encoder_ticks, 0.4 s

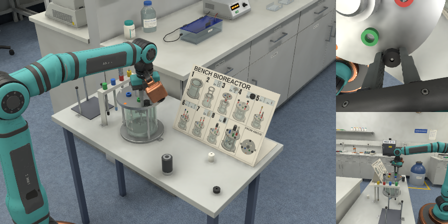R joints -15 -4 104 0 80 122, 601 143 200, 0 0 -100, 96 -29 0, 25. Camera -20 -1125 1072, 41 73 -55, 86 -51 -3
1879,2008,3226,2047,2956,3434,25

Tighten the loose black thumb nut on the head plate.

1879,2009,3226,2047,2956,3465,0
